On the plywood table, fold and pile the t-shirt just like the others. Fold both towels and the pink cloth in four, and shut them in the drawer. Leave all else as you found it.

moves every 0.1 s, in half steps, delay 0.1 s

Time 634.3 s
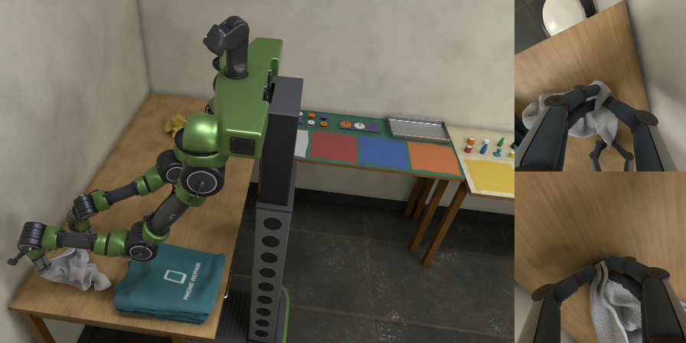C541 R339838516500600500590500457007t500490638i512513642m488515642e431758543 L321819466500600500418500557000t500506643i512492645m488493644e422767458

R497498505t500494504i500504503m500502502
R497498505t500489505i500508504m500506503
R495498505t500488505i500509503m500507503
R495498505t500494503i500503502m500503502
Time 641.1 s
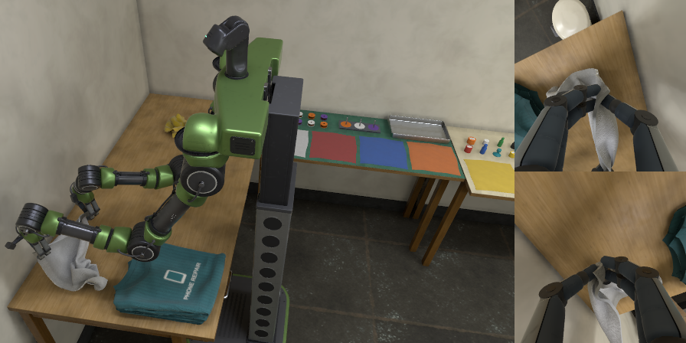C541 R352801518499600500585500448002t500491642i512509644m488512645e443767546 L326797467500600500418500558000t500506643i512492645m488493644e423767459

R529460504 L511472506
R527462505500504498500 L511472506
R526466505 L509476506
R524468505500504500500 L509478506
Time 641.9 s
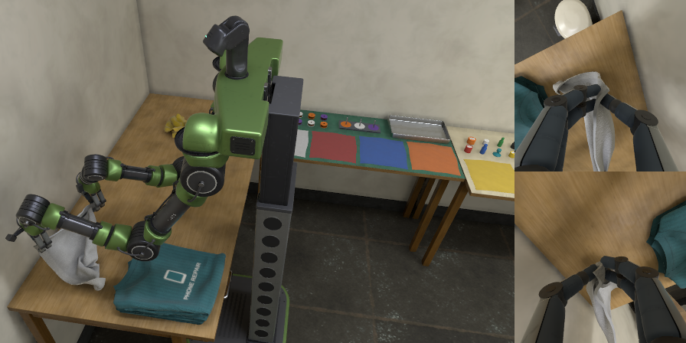C541 R359790519500600500583500445002t500491642i512509644m488511645e445768546 L328790469500600500419500558000t500506643i512492645m488493644e423767459

R504496501
hold
hold
hold
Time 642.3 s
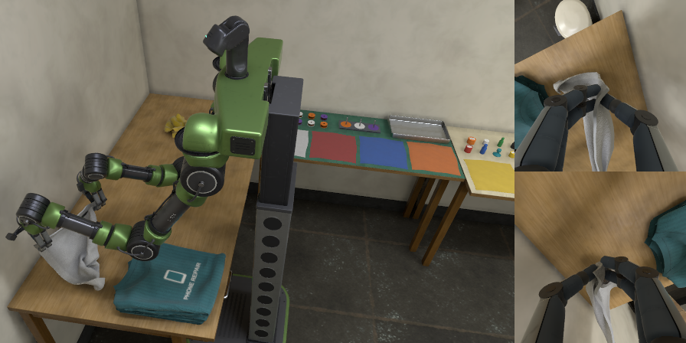C541 R359790519500600500583500445002t500491642i512509644m488511645e445768546 L328790469500600500419500558000t500506643i512492645m488493644e423767459

hold
hold
L502496502
R502492502e498492500 L502490502e498492500
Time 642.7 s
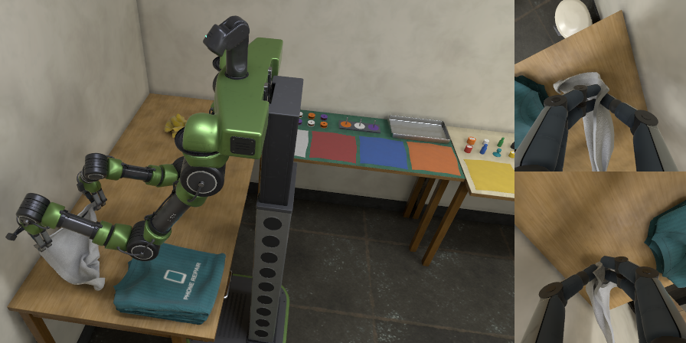C541 R359790519500600500583500445002t500491642i512509644m488511645e445768546 L328790469500600500419500558000t500506643i512492645m488493644e423767459

R502480502e498480500 L502478502e498480500
R502464502e498464500 L502464502e498464500
R502448502e496452499 L504450501e498452500
R502436502e494444499 L504436501e494444501
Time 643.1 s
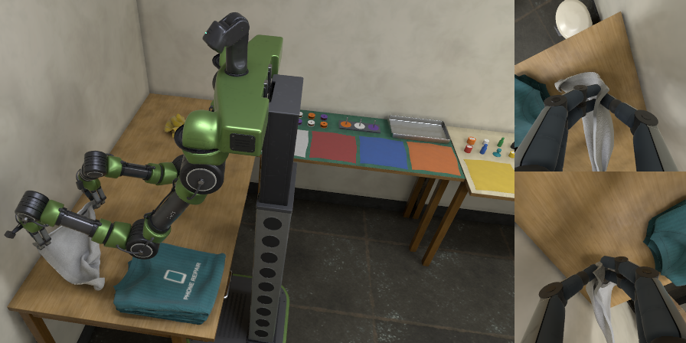C541 R359785519500600500583500445002t500491642i512509644m488511645e445764546 L328785469500600500419500558000t500506643i512492645m488493644e423763459

R502434502e494442499 L504434501e494442501
R502438502e496442499 L502436502e494442501
R502442502e498444498 L502442502e496442501
R502442502e498444500 L500442502e496442501
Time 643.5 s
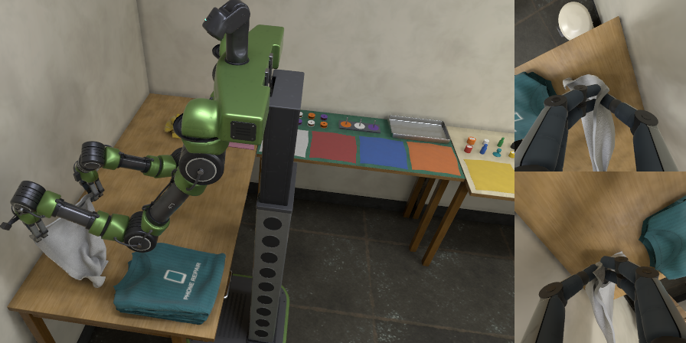C541 R359776519500600500583500445002t500491642i512509644m488511645e444757546 L329776469500600500419500558000t500506643i512492645m488493644e422756459

R502442502e498442500 L502442502e496442501
R503442504e498442500 L502442502e496442501
R503442504e498442500 L502442502e498442500
R503442504e498442500 L502442502e498442500
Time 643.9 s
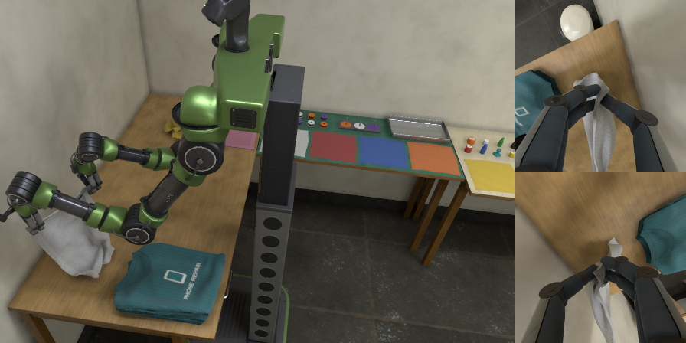C541 R359766519500600500583500445002t500491642i512509644m488511645e444746546 L328766469500600500419500558000t500506643i512492645m488493644e422745459

R502440502e496442499 L502440502e496442501
R502442502e498442498 L502442502e496442501
R502444502e498442498 L502444502e498442500
R502444502e498442500 L502444502e498442500
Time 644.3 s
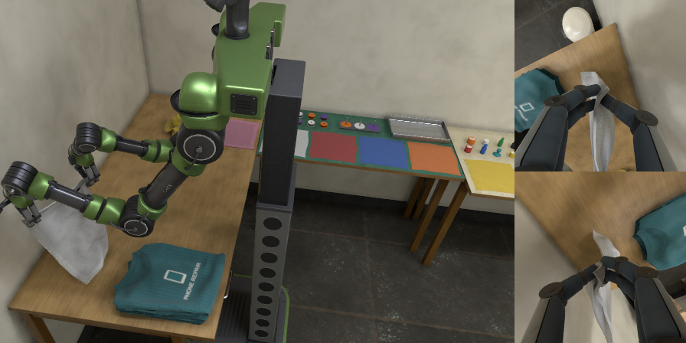C541 R359757519500600500583500445002t500491642i512509644m488511645e444737546 L328757469500600500419500558000t500506643i512492645m488493644e422736459

R502444502e498442500 L504444501e498442500
R502448502e500444500 L504448501e500444500
R502458502e500448502 L502458502e502448500
L502474502
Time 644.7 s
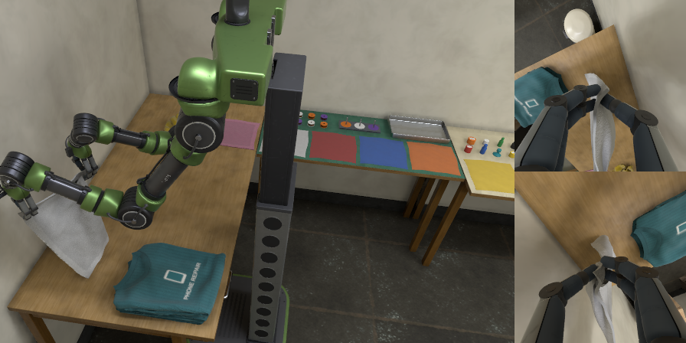C541 R359748519500600500583500445002t500491642i512509644m488511645e444728546 L328749469500600500419500558000t500506643i512492645m488493644e423727459

hold
hold
hold
hold
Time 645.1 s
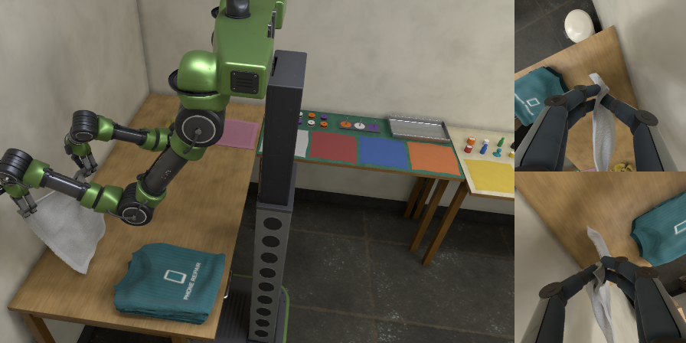C541 R359747519500600500583500445002t500491642i512509644m488511645e445726546 L328748469500600500419500558000t500506643i512492645m488493644e423725459

hold
hold
hold
hold
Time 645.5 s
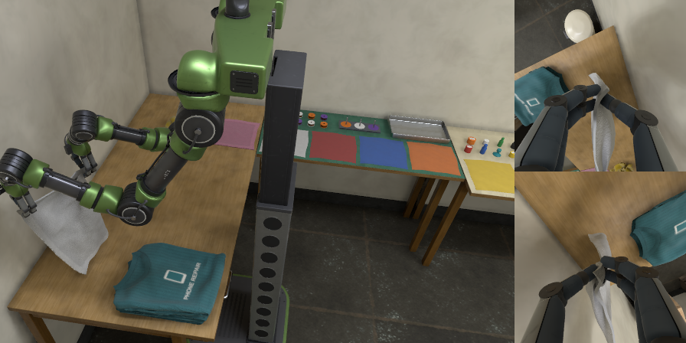C541 R359747519500600500583500445002t500491642i512509644m488511645e445726546 L328747469500600500419500558000t500506643i512492645m488493644e423725459

hold
hold
hold
hold
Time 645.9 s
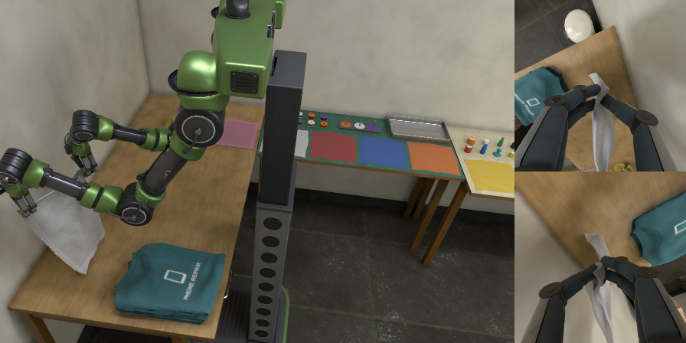C541 R359747519500600500583500445002t500491642i512509644m488511645e445726546 L328747469500600500419500558000t500506643i512492645m488493644e423725459

hold
hold
hold
hold
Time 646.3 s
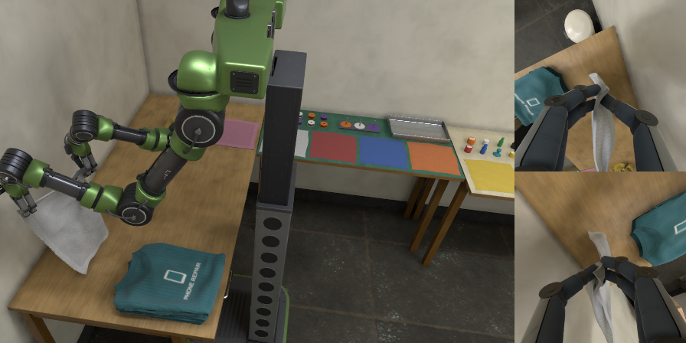C541 R359747519500600500583500445002t500491642i512509644m488511645e445726546 L328747469500600500419500558000t500506643i512492645m488493644e423725459

hold
hold
hold
hold
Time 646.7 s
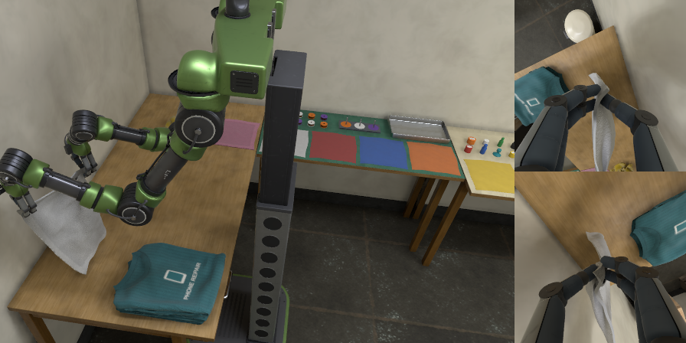C541 R359747519500600500583500445002t500491642i512509644m488511645e445726546 L328747469500600500419500558000t500506643i512492645m488493644e423725459

hold
hold
hold
hold
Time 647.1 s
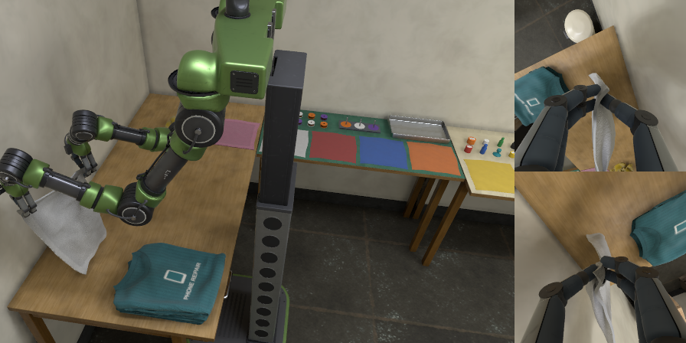C541 R359747519500600500583500445002t500491642i512509644m488511645e445726546 L328747469500600500419500558000t500506643i512492645m488493644e423725459

hold
hold
hold
hold
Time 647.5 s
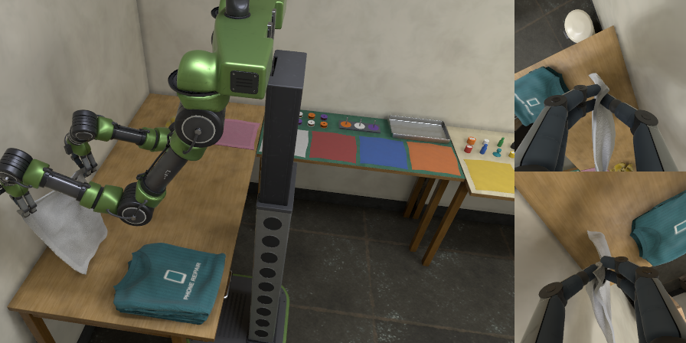C541 R359747519500600500583500445002t500491642i512509644m488511645e445726546 L328747469500600500419500558000t500506643i512492645m488493644e423725459

hold
hold
hold
hold
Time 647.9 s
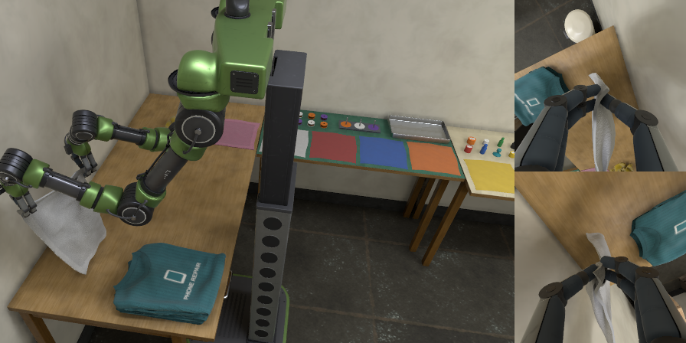C541 R359747519500600500583500445002t500491642i512509644m488511645e445726546 L328747469500600500419500558000t500506643i512492645m488493644e423725459

hold
hold
hold
hold
hold
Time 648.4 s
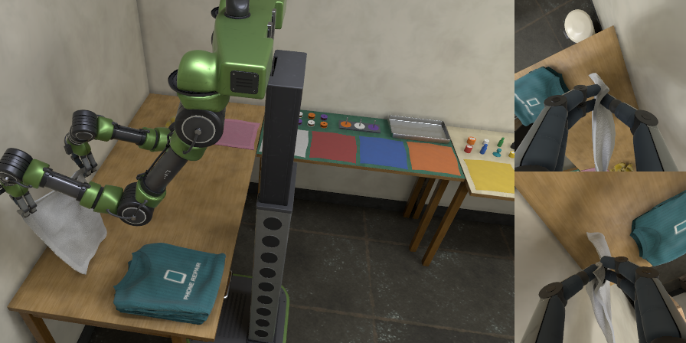C541 R359747519500600500583500445002t500491642i512509644m488511645e445726546 L328747469500600500419500558000t500506643i512492645m488493644e423725459

hold
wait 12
R501494504500500502500 L502494502500500502500
R499490506501498504500 L500490502
R495484507503498505500 L500484502501500504500
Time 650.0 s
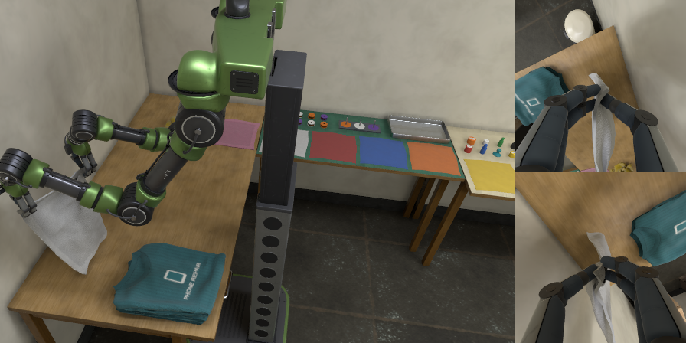C541 R359747519500600500583500445002t500491642i512509644m488511645e445726546 L328747469500600500419500558000t500506643i512492645m488493644e423725459

R494482509503496505500 L500480502501500506500
R490478510504496507500 L500478500504500507500
R490476510504494507500 L498476500504500507500
R488476511504494507500 L498474500504500507500
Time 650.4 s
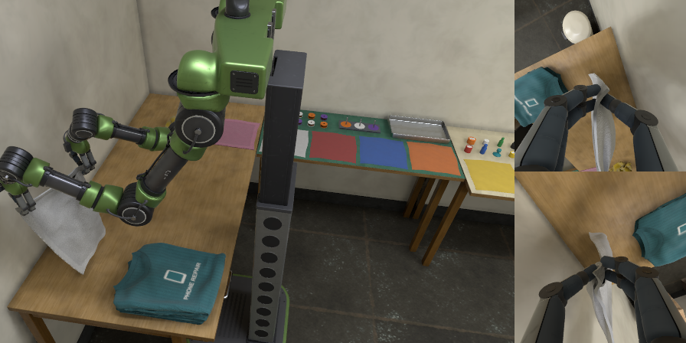C541 R358744521497600502584504447002t500491642i512509644m488511645e444726546 L328744469497600501419496558000t500506643i512492645m488493644e423725459

R488476511504494507500 L496474501504498507500
R488476511506494507500 L498474500504498509500
R488476511504494509500 L498474500504498509500
R488476511504494509500 L498476500504500507500
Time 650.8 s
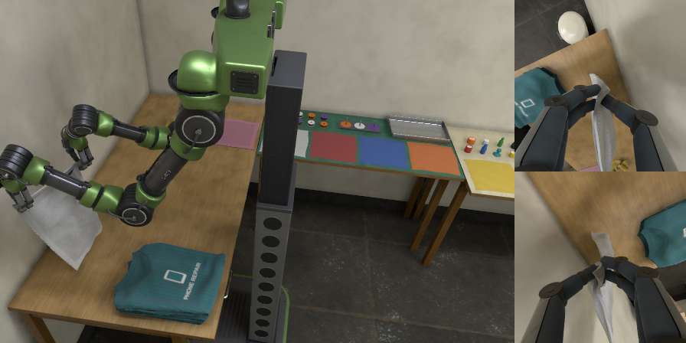C541 R355741522493600504586508450002t500491642i512509644m488511645e444725546 L327741469492600504419492557000t500506643i512492645m488493644e423725458

R490478510504494507500 L498478500504500507500
R492482510503496505500 L498480500
R494484509503496505500 L498484500501500506500
hold
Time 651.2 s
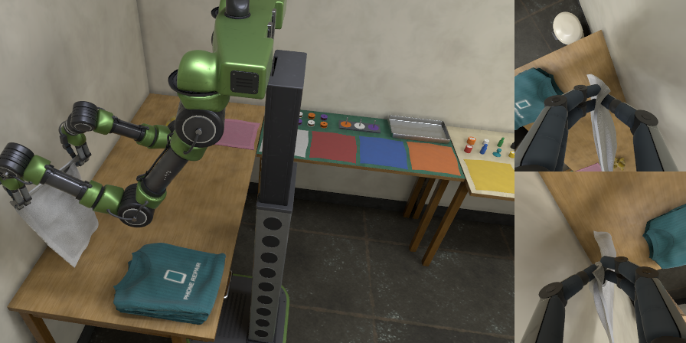C541 R353738523489599505587513453002t500491642i512509644m488511645e443725546 L326737469489599505419488557000t500506643i512492645m488493644e423725458

hold
hold
hold
hold
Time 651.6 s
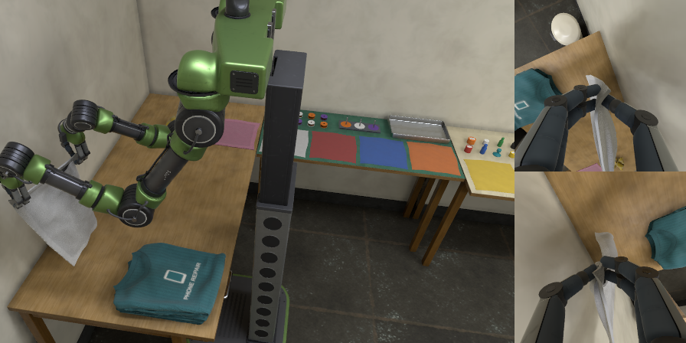C541 R352737524487599506587514454002t500491642i512509644m488511645e443725546 L326737469487599505419486557000t500506643i512492645m488493644e423725458

hold
B500499500
B499494500
B497486500
L505496505500500500500 B495475500
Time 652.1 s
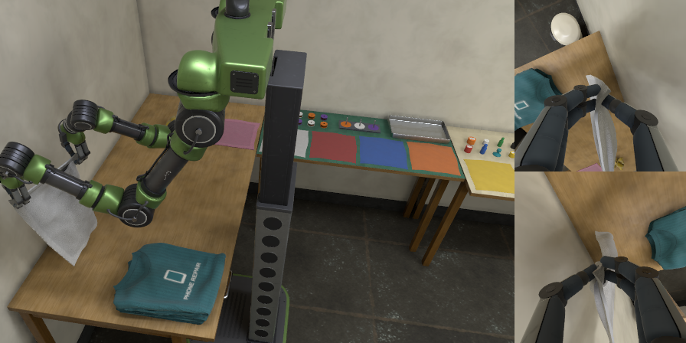C541 R352737524487599506587514454002t500491642i512509644m488511645e444725549 L326737469487599506419486557000t500506643i512492645m488493644e424725460

B493465500
B492456499
B490449499
B489443499
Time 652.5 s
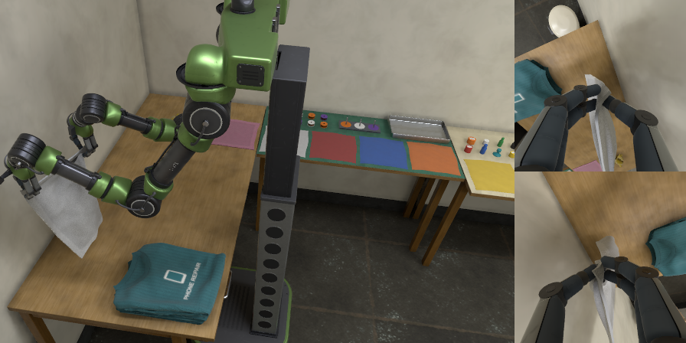C541 R358737540487599506587514453002t500491642i512509644m488511645e450725566 L331737485487599506419486557000t500506643i512492645m488493644e430725477

B488438500
B487434500
B487432500
B487431499
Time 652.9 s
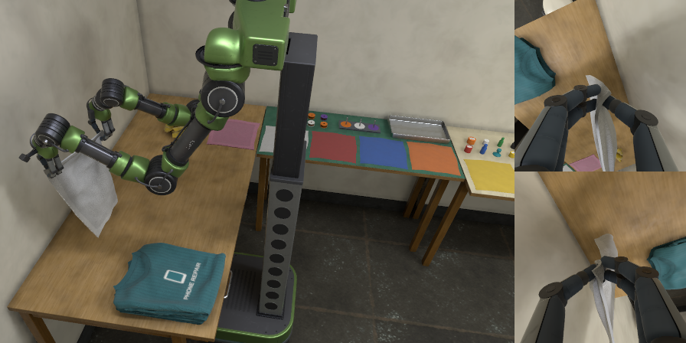C541 R366737566487599506587514453002t500491642i512509644m488511645e459725592 L340737511487599506419486557000t500506643i512492645m488493644e439725504

R505498503 B487431499
B487433499
B487437500
B488442500
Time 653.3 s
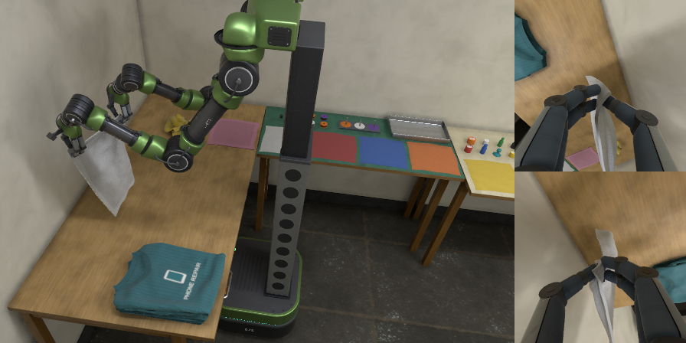C541 R376737594487599506587514453002t500491642i512509644m488511645e468725619 L349736540487599506419486557000t500506643i512492645m488493644e448725531

B490448500
B492456499
B493465499
B495474500
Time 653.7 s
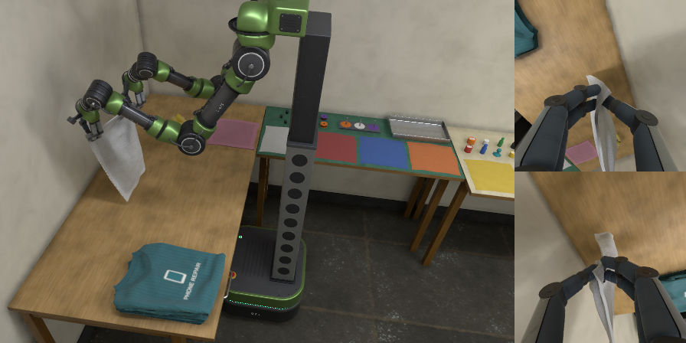C541 R383736615487599506587514453002t500491642i512509644m488511645e474725638 L356736560487599505419486558000t500506643i512492645m488493644e454725549

B497483500
hold
hold
hold
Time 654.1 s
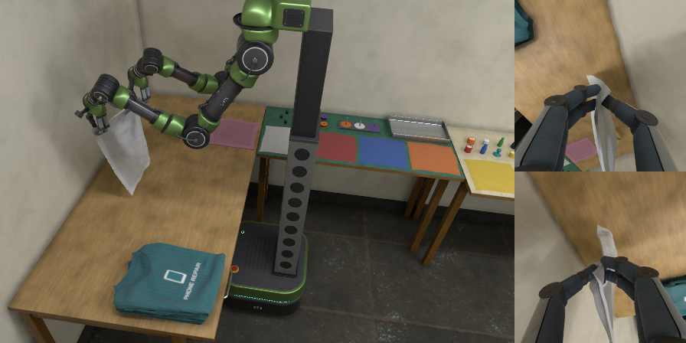C541 R385736621487599506587514453002t500491642i512509644m488511645e476725642 L358736566487599505419487558000t500506643i512492645m488493644e455725554

hold
hold
hold
hold
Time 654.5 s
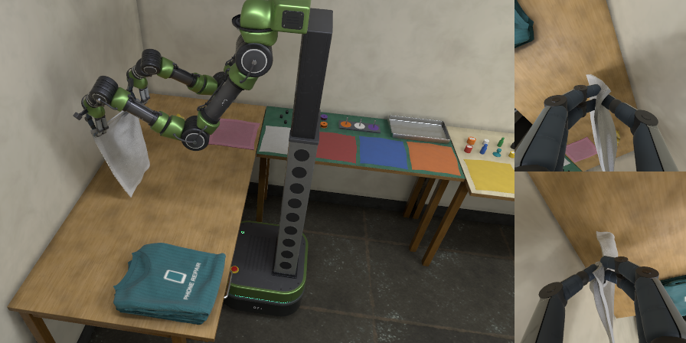C541 R384737619487599506587514453002t500491642i512509644m488511645e476725642 L358737564487599506419486557000t500506643i512492645m488493644e455725553

hold
hold
hold
L502498500
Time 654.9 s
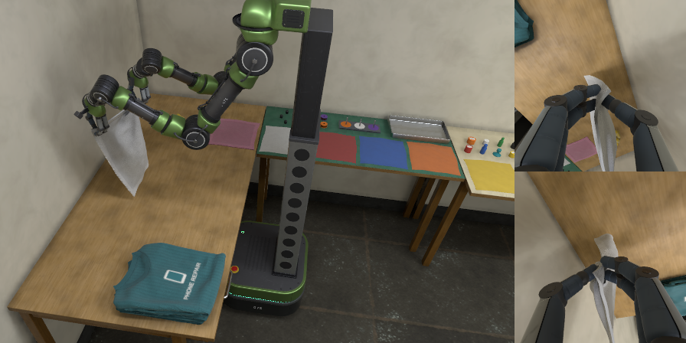C541 R385737620487599506587514453002t500491642i512509644m488511645e476725642 L358737565487599506419486558000t500506643i512492645m488493644e455725554

hold
hold
hold
hold
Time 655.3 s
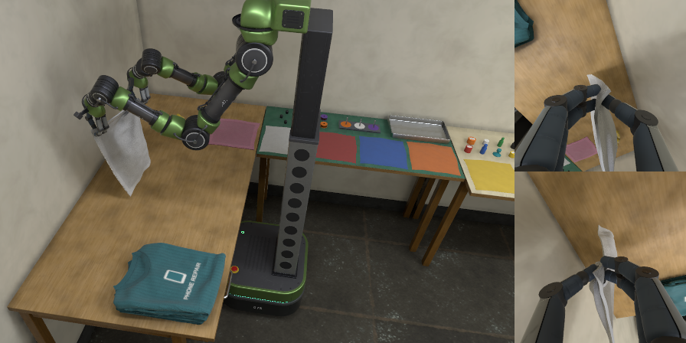C541 R385737620487599506587514453002t500491642i512509644m488511645e476725642 L358737565487599506419486557000t500506643i512492645m488493644e455725554

hold
hold
hold
hold
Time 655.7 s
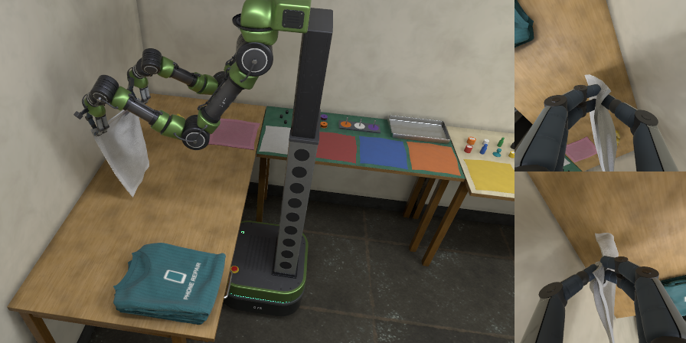C541 R385737620487599506587514453002t500491642i512509644m488511645e476725642 L358737565487599506419486557000t500506643i512492645m488493644e455725554

hold
hold
hold
hold
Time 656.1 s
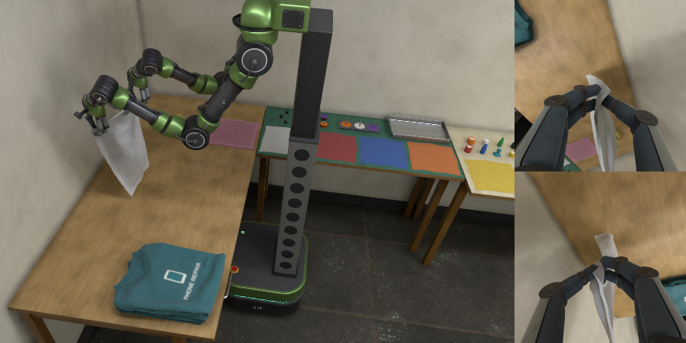C541 R385737620487599506587514453002t500491642i512509644m488511645e476725642 L358737565487599506419486557000t500506643i512492645m488493644e455725554

hold
hold
hold
hold
